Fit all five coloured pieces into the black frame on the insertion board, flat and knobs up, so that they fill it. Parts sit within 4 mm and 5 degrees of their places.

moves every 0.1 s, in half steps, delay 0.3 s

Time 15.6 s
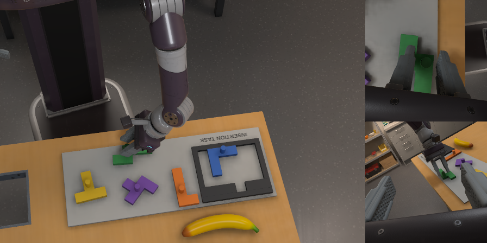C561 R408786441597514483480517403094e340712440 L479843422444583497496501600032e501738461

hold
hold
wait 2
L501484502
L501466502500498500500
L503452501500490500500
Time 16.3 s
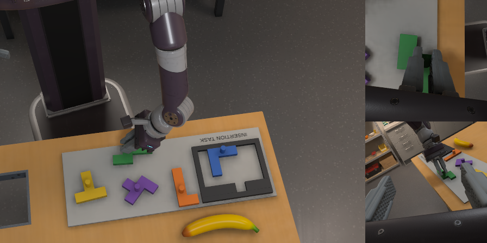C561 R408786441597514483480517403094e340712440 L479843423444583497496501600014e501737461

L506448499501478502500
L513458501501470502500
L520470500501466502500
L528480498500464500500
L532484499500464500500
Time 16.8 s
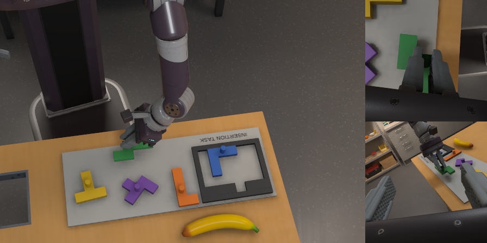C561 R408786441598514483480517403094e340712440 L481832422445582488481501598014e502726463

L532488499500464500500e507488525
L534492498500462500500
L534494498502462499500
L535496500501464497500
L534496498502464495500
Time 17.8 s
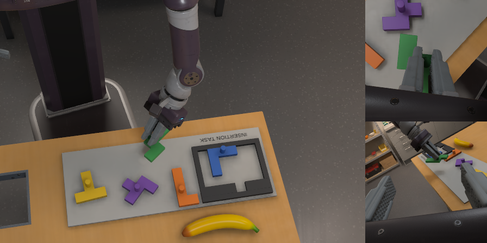C561 R408786441597514483480517403094e340712440 L498827420467585459422500563014e505717473

L535496500505462498500
L536494497504462498500
L537496499504464498500
L537496499505464498500
L537496499504464498500
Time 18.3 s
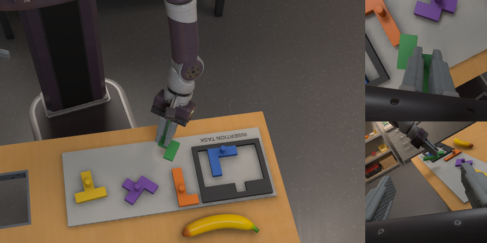C561 R408786441597514483480517403094e340712440 L508826419484587454405500532014e504715475

L537496499504464498500
L538498501504462498500
L538498501502462499500
L538498501502464499500
L538496501502464499500
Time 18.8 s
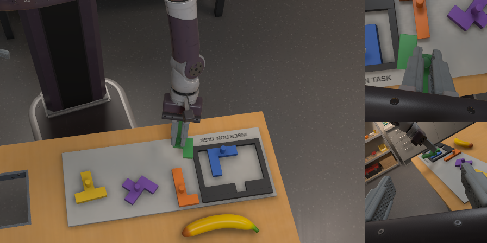C561 R408786441597514483480517403094e340712440 L517826418499589455400500502014e503714475

L538498501502462499500
L538498502501462497500
L538498502499462498500
L537498503499462498500
L536498501499464498500
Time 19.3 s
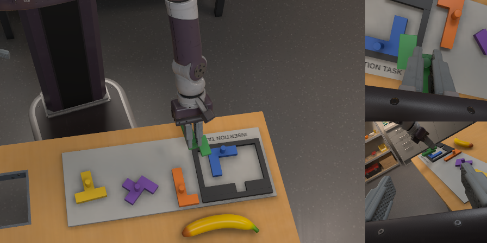C561 R408786441597514483480517403094e340712440 L527826418514590459406499467014e503716475

L536498501499464498500
L537498503499462498500
L537498503499462498500
L537500503498464496500
L535500504498464496500
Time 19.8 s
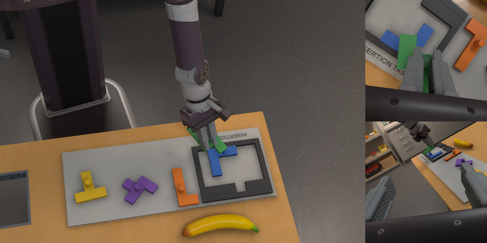C561 R408786441597514483480517403094e340712440 L538826418529590467425500433014e503719476

L535500504497462497500
L535500504498464495500
L535500504498464495500
L533500505498464495500
L533504505499464492500
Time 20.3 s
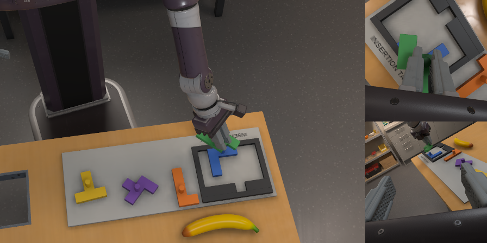C561 R408786441597514483480517403094e340712440 L547826419541588477453499412014e504725474

L532506503499464492500
L530508504499464492500
L530510504499464492500
Re501500497 L528512503499466492500e506536475
L523516503500470491500
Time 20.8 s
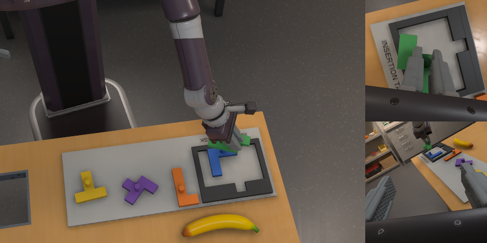C561 R408786441597514483480517403094e340712440 L556828419551585492486500401014e505733471

L519526503501478493500
L514532502500486496500
L510530502498492496500
Re501500497 L505522502e505516491
L501512502
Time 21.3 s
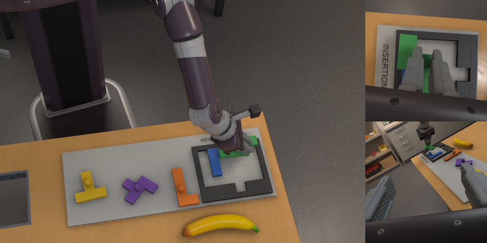C561 R408786440597514483480517403094e340712440 L562835420556582506511500401014e507744466

hold
hold
hold
L500500500499500503500
L499504498
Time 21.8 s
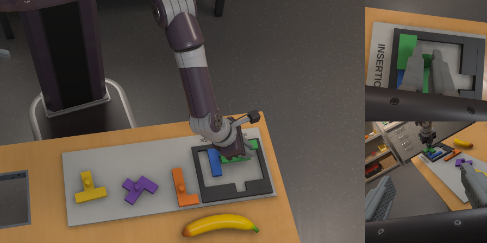C561 R408786441597514483480517403094e340712440 L563838419557582506512499401014e507747464

L500506500
L501506502
Re501500497 L501504502e503498492
L499504503e505496491
L499504503
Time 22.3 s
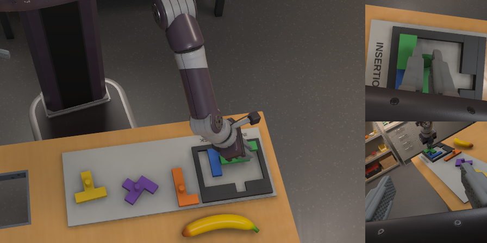C561 R408786441597514483480517403094e340712440 L563839419556582506512499401014e508748464

L501504502
L501502502
hold
hold
hold
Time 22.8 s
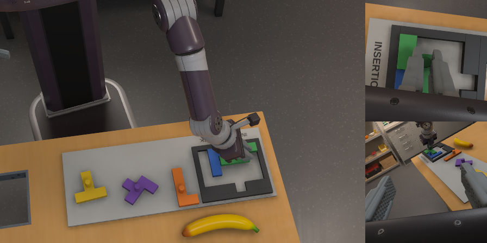C561 R408786441597514483480517403094e340712440 L563841419556582506512499401014e508748463

L501502502
L502508504500502500500
L500508504
L500506504
hold
hold
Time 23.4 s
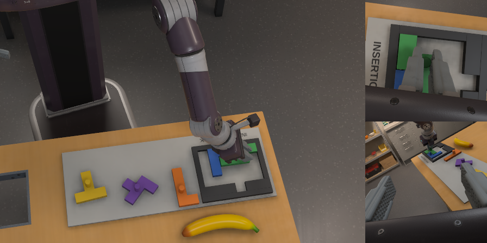C561 R408786441597514483480517403094e340712440 L563842419556582506511499401014e508749463

hold
hold
L500500504500500500518
hold
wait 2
L501490502
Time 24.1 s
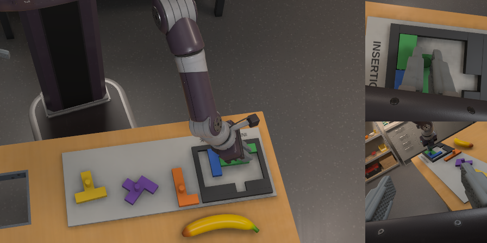C561 R408786440597514483480517403094e340712440 L562843419556582506511499401030e508750463

L501474502
L501458502501506502500
L500448500501516502500
L497448497501526502500
L490458493501532502500
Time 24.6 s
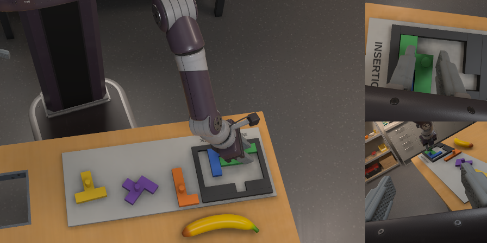C561 R408786440597514483480517403094e340712440 L562839419556582505510499401032e508744464

L481472487501536502500
L472482482501538502500
L469490481501538502500
L467494480499538503500
L466498478498538501500
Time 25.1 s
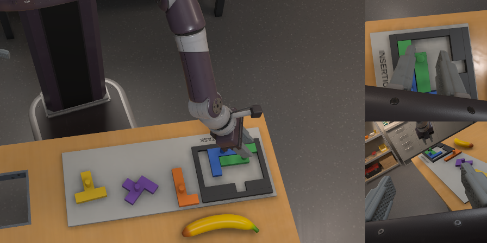C561 R408786441597514483480517403094e340712440 L559829417555583490482500402032e507731467

L465500481500538500500
L465502481500538500500
L466502478499538503500
L466502478499538503500
L465502481500538500500
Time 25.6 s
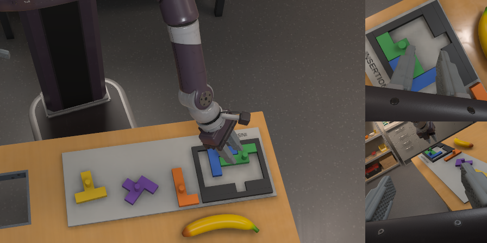C561 R408786441597514483480517403094e340712440 L550828410548583472449500414032e504728470

L465502481500538500500
L465504481498538501500
L467504480498538501500
L465504481498538501500
L465502481498538501500
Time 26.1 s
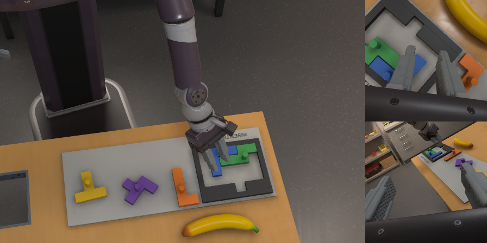C561 R408786441597514483480517403094e340712440 L540829404535583457422501438032e502729472

L466502482498538501500
L466504482498538501500
L466506482496538502500
L466506482496538502500
L466506482496538500500
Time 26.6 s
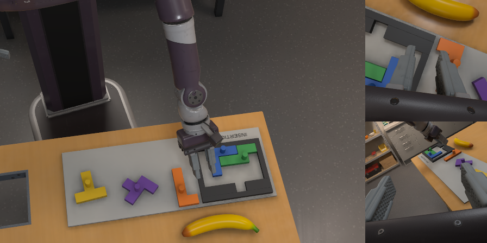C561 R408786441597514483480517403094e340712440 L529831398516583446404501473032e502731472

L468506483496534500500
L473506488495530502500
L478504490496524502500
L486504493496516502500
L491504500498510501500
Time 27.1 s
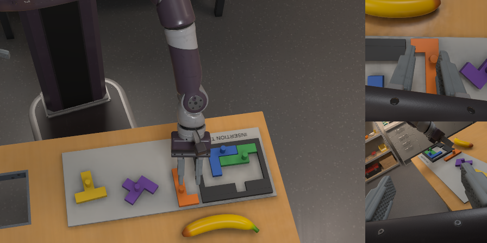C561 R408786440597514483480517403094e340712440 L520833393497581441400501506032e503736471

L498500501
hold
hold
L502506504
L501516502
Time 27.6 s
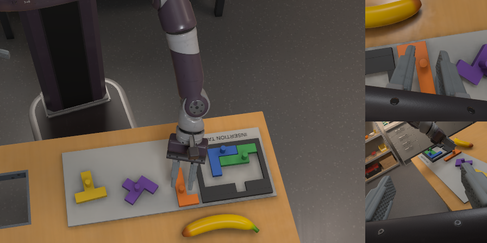C561 R408786441597514483480517403094e340712440 L518834392492580441401501514032e504738470

L503524501498500501500
L501526502
L502524504
L502518504
L502512504
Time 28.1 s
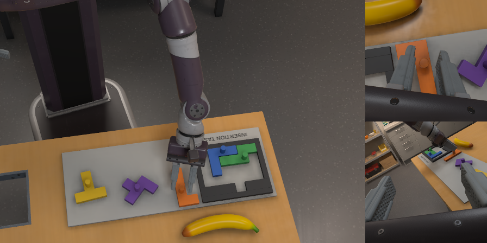C561 R408786440597514483480517403094e340712440 L518839391491580441401500514032e504743470

L501506502
L501502502
hold
L501498502500500500468
hold
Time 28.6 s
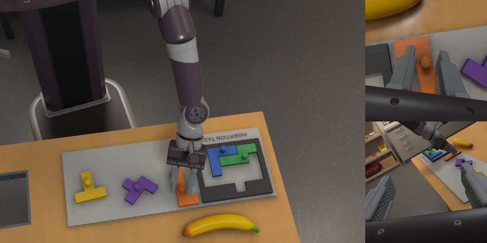C561 R408786441597514483480517403094e340712440 L518842392492580441401500514032e504746470

hold
hold
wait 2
L502486504
L502468504
L506446508
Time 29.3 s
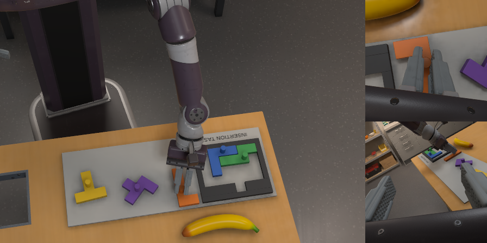C561 R408786441597514483480517403094e340712440 L518842392492580441401500514013e504746470

L515432515
L540444535500502500500
L561468552501504502500
L567498556
L560520550
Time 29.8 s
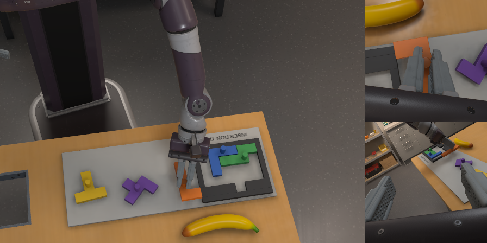C561 R407786441598514483480517403094e340712440 L522829395492580440401501515013e506734473

L540534535
L519538518
L506532508
L502518504499500498500
L499508503
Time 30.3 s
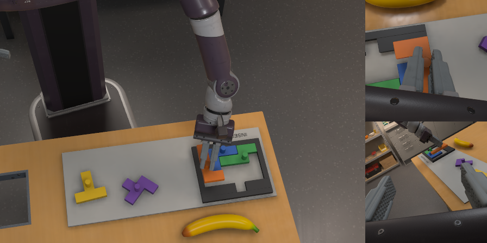C561 R408786441597514483480517403094e340712440 L535834405490580441401500516013e514737478

hold
hold
L501498502
hold
hold
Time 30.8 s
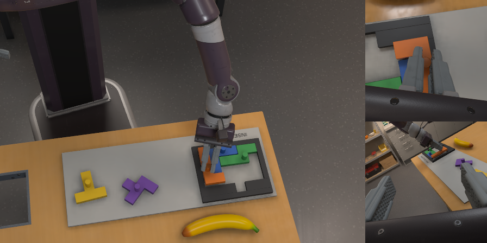C561 R408786441597514483480517403094e340712440 L535838406491580441401501516013e514740478

L501500502
L502504504502500499500
L502506504
L499506503
L499504503
L501504502
L501504502
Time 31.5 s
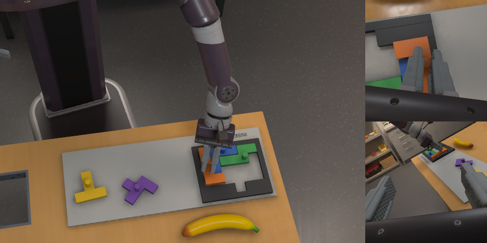C561 R408786441597514483480517403094e340712440 L535839406491581442401501516013e514741478

L501504502
L501502502
hold
hold
L499502503
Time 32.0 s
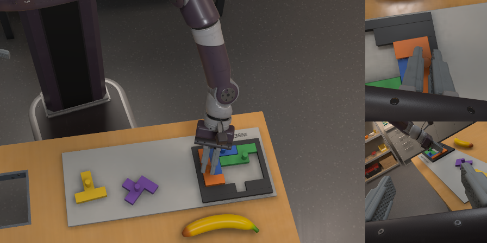C561 R408786441597514483480517403094e340712440 L535841406491581442401501516013e514743478

L499506503
L500508500
L501506502
hold
hold
L499500503499502498519
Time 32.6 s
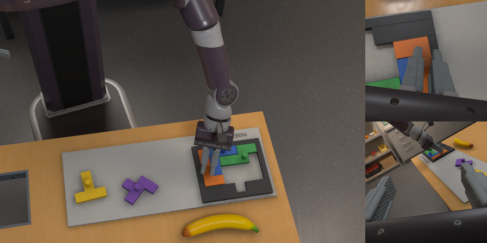C561 R408786441597514483480517403094e340712440 L535842406491581442401501516013e514744477

hold
L501500502
hold
L501490502
L499474503
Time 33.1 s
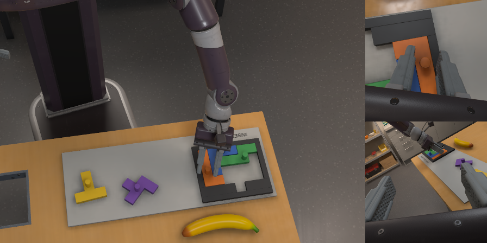C561 R408786441597514483480517403094e340712440 L535843406491581441401501517032e514744478

L495452502500504500500
L488430499500514500500
L464432494501524502500
L429456493501532502500
L406478490501536502500
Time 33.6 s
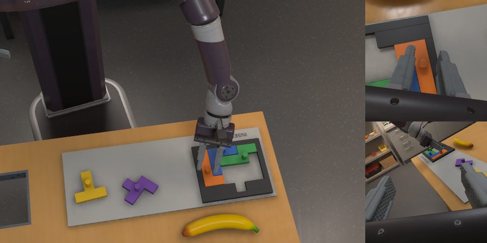C561 R408786441597514483480517403094e340712440 L534833405489580442402502521032e514736478

L396494488499538503500
L394502488498540501500
L396504488500538500500
L397504489501538502500
L397504491501538502500
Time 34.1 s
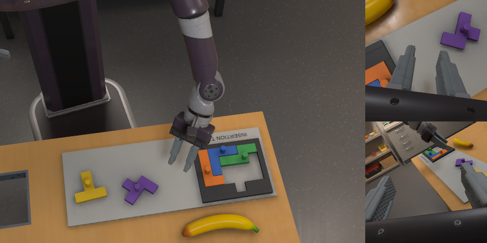C561 R408786440597514483480517403094e340712440 L510828402471580448414502552032e506730474

L397504489499538503500
L397504489499538503500
L397504489498538501500
L399506490498538501500
L406508492499536503500
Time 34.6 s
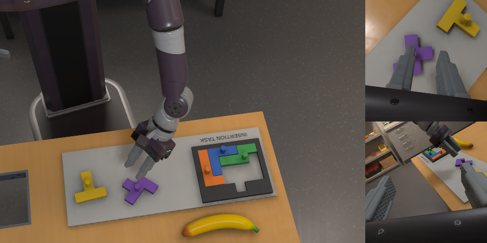C561 R408786441597514483480517403094e340712440 L481829398454581462437501578032e496733466

L420510492501530502500
L438510495500522500500
L460508498498516501500
L478506501
L492502501498504501500
